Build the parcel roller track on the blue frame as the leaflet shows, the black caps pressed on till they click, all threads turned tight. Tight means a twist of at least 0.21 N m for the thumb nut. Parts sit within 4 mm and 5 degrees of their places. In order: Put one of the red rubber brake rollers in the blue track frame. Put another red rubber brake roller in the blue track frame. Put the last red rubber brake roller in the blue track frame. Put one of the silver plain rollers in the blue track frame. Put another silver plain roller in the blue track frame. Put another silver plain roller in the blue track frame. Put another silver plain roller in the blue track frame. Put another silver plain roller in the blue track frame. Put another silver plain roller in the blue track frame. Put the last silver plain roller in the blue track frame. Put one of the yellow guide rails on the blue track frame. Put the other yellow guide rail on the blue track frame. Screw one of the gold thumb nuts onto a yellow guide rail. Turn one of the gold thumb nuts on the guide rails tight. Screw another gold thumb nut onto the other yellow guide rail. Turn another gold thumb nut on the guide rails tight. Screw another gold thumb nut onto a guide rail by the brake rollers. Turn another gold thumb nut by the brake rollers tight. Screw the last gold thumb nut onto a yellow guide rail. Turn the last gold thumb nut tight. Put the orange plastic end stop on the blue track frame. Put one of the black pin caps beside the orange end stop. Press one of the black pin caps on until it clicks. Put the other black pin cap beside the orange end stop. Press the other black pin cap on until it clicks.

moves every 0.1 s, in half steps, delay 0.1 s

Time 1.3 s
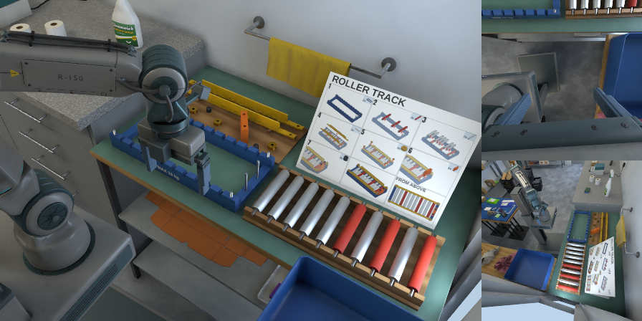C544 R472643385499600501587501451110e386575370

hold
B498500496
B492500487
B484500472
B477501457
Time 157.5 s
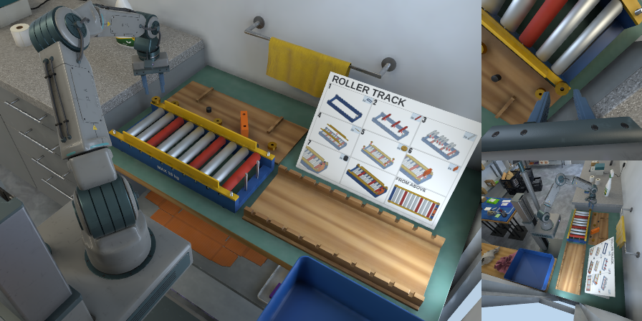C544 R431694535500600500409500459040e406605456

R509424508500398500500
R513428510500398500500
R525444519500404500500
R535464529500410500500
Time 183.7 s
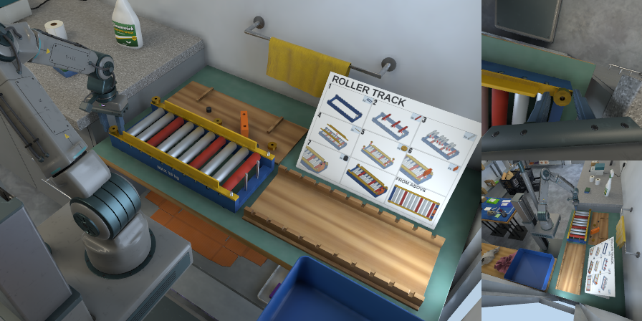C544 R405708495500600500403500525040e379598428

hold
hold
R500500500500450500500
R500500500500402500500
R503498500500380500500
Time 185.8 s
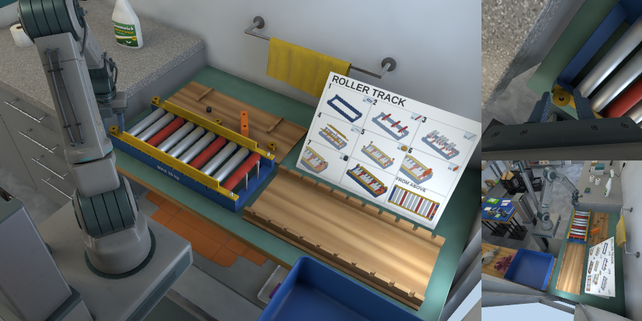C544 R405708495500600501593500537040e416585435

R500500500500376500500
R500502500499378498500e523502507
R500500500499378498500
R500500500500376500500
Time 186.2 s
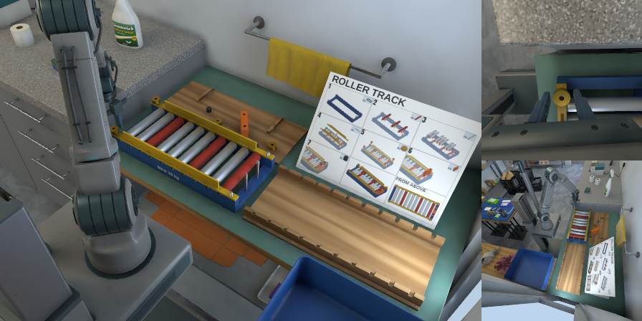C544 R405708495500600500540500592040e421586436

R502500499500382500500
R502500499500412500500
R499500498500444500460
R500500500500474500500
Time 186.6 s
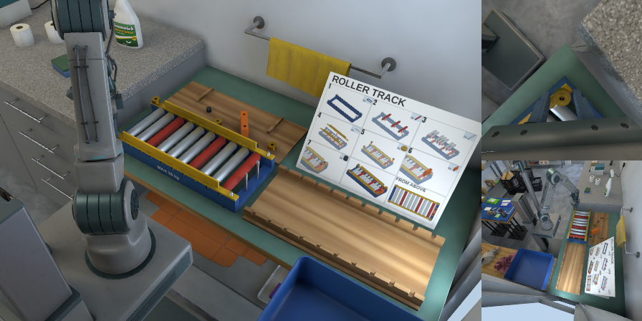C544 R405708495500600500463500593040e427586438

R500500500
hold
hold
hold
R500500500500546500500
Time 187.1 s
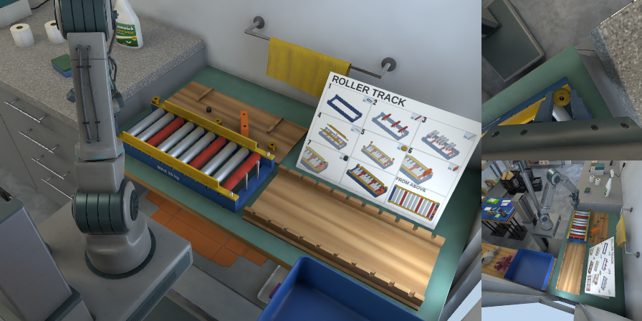C544 R405708495500600500452500588027e428586438

R500500500500592500500
R500500500500614500500e465496491
R500500500501616502500
R500500500500616500500
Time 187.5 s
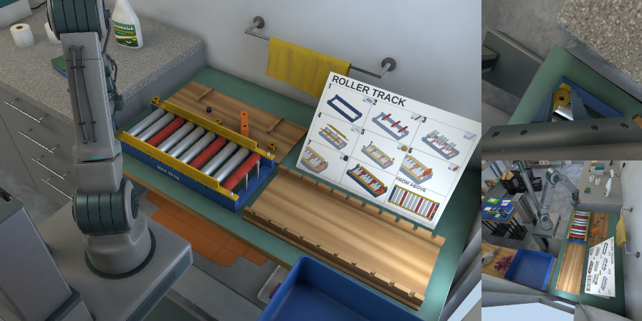C544 R405708495500600500513500599027e422586437

R500500500500616500500
R500500500500616500500
R500500500500616500500
R500500500500616500500
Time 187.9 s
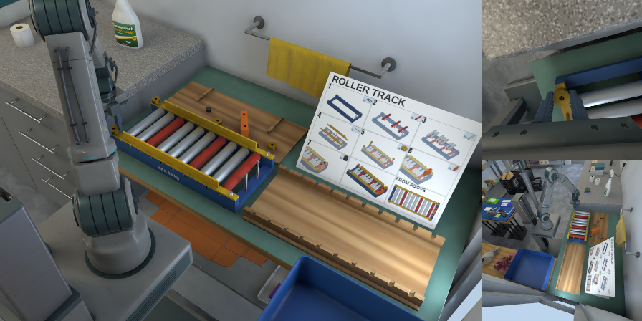C544 R405708495500600500582500557027e416586435

R500500500500616500500
R502500499500614500500e465504491
R502500499500614500500
R502500499500616500500
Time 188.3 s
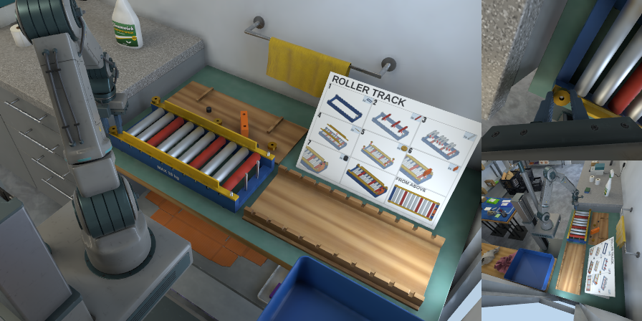C544 R405708495500600500599500488027e411586434

R502500499500616500500
R502500499500616500500
R502500499500616500500
R502500499500616500500
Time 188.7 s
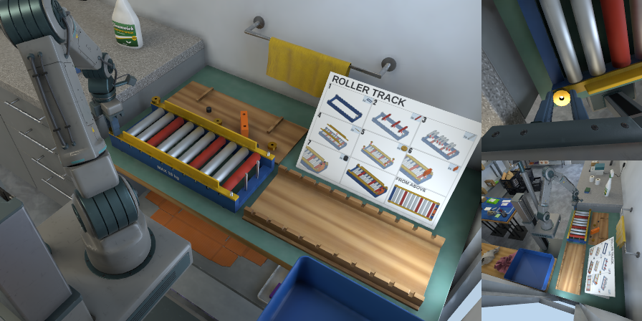C544 R404708495500600500549500413027e403588432

R502500499500616500500e455512492
R502500499500616500500
R502500499500616500500
R502500499500614500500
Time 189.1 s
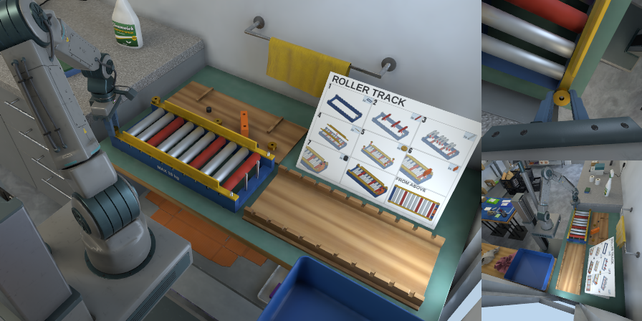C544 R404708495500600500467500405027e394590430

R502500499500612500500
R502500499500600500500
R500500497499584498500
R500500497499566498500
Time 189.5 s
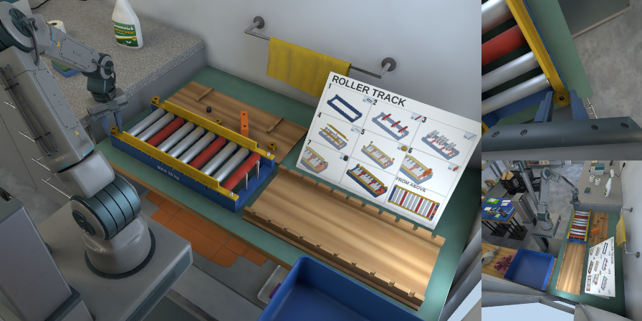C544 R404708495500600500415500447027e389593429

R500500497500550500500
R500500497500530500500
R502500499500514500500
R500500500
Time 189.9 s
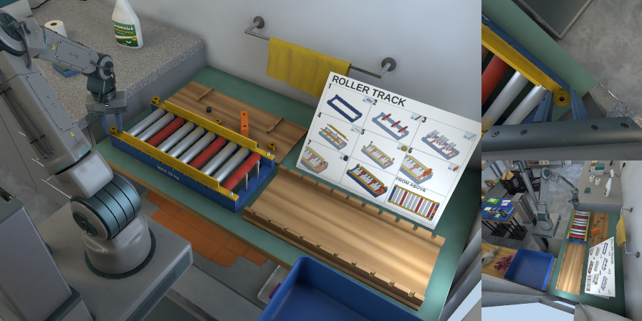C544 R405708495500600500402500480028e385595429

hold
R500500500500502500512
hold
hold
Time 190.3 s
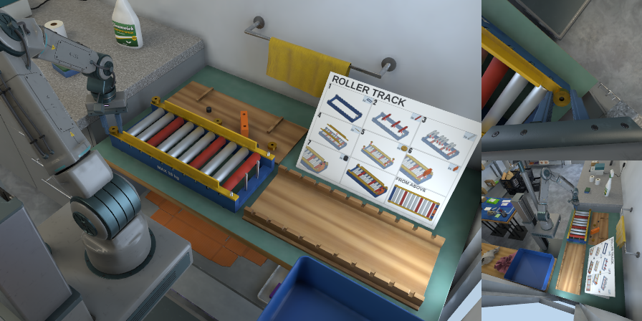C544 R404708495500600500402500481040e384595429

hold
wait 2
R503488500500498500500
R506472501500492500500
R518452506500472500500
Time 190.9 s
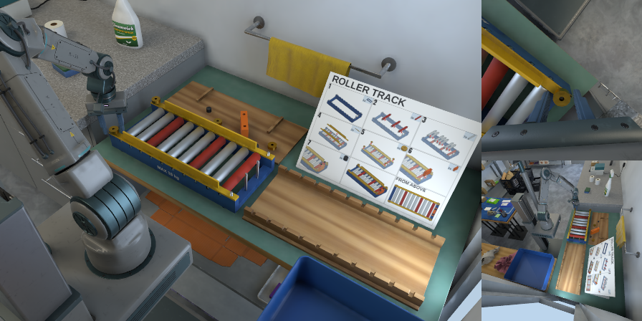C544 R405706495500600500402500481040e385594427

R534438511500452500500
R563438519500436500500
R585450528500428500500e559478515
R599466532500424500500
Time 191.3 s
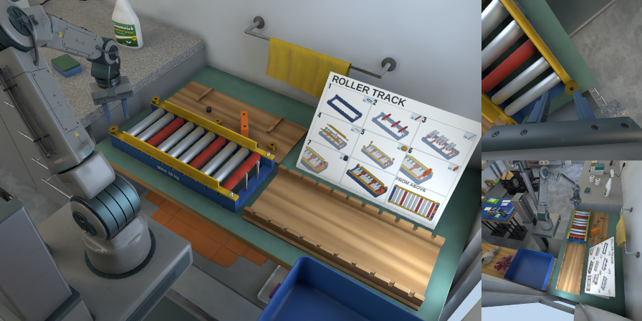C544 R414694498500600500415500447040e397588427

R600480534499422498500
R604488533500422500500
R605494535500422500500
R605498535500422500500
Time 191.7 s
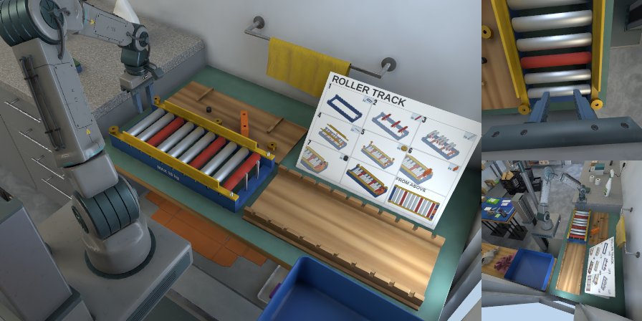C544 R435690506500600500457500410040e409588436

R604502536500422500500
R604504536500422500500
R604508533500422500500
R601518533502422499500
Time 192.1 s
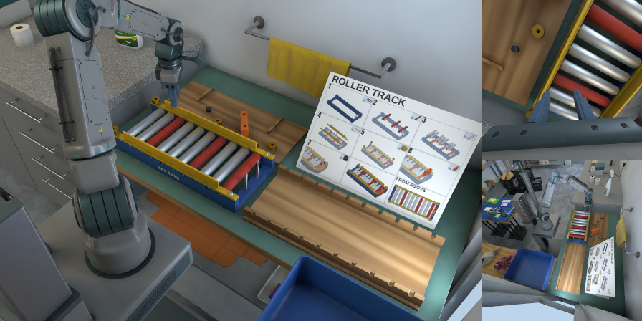C544 R454691512500600500504500400040e419590444

R600530534502424499500e562536548
R590548531500424500500e562542551
R579564527500424500500e564546546
R556574520502428499500
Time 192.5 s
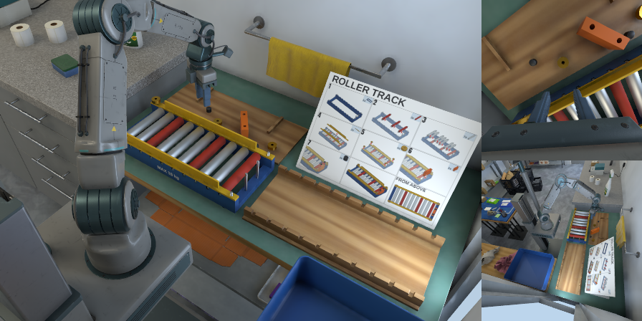C544 R476698520500600500562500421040e436600456

R534576511502438499500
R515558506500460500500
R507538502500480500500
R500518500
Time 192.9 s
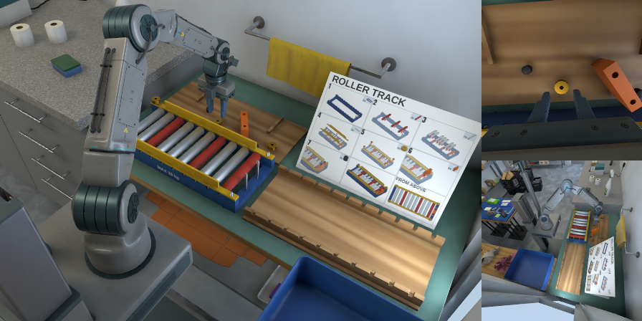C544 R483712523500600500586500449040e443606461

hold
hold
hold
R500506500
R500514500
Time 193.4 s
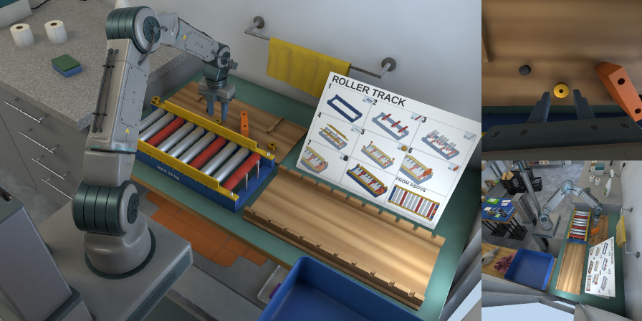C544 R483714523500600500587500451040e443606462

R500526500
R500532500
R500528500
R500518500
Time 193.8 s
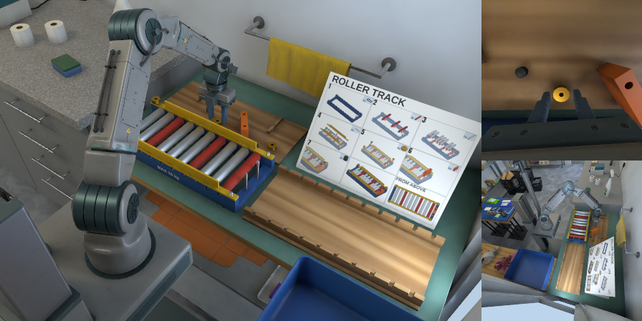C544 R483719523500600500587500451040e444609464

R500508500
hold
hold
R500500500502500499460
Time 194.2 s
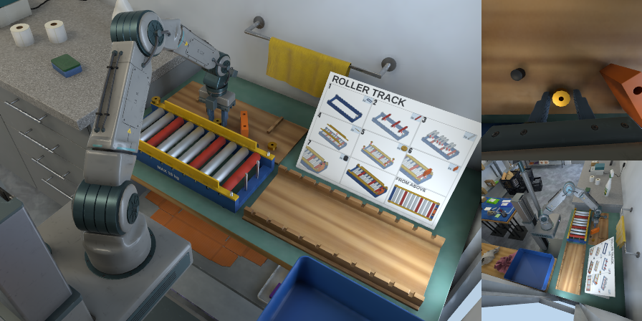C544 R483721523500600500587500451040e444610464

hold
hold
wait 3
R500486500500496500500
R502468499500488500500
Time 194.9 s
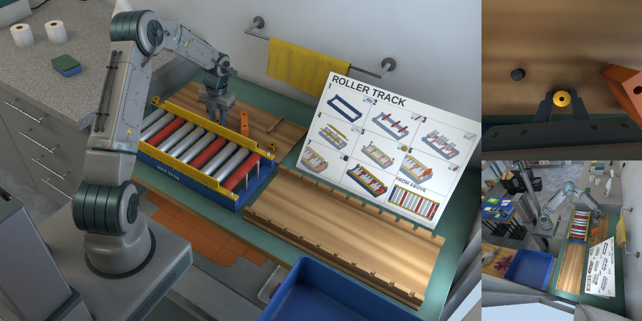C544 R483721523501600501587500451029e444609464

R505444494500466500500
R511426484498440501500
R524416469498418501500
R537416453500404500500e531448438
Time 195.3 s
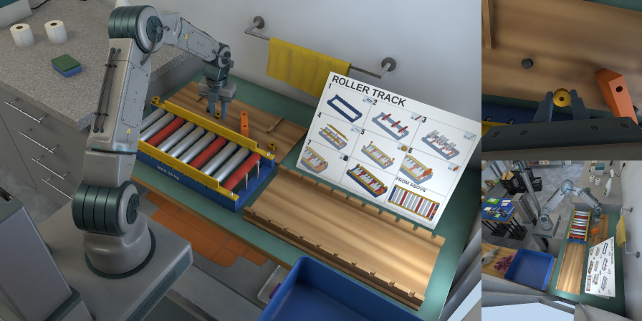C544 R485709521500600501598500480029e447601456

R551432435500398500500e534450433
R558450425500396500500e540458434
R565470417500396500500e544468436
R568484414500396500500e545474440
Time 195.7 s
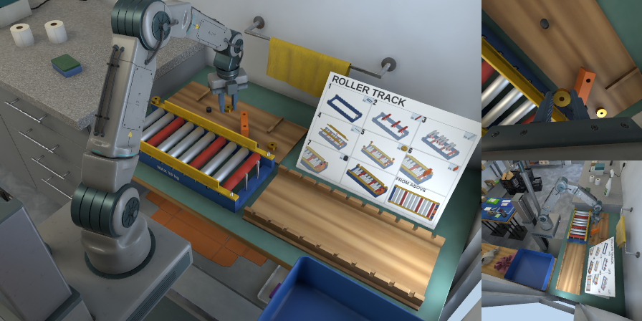C544 R496696507500600501586500551029e455592442

R568494412500396500500
R568500412499396498500
R566508413499398498500
R565514414500398500500
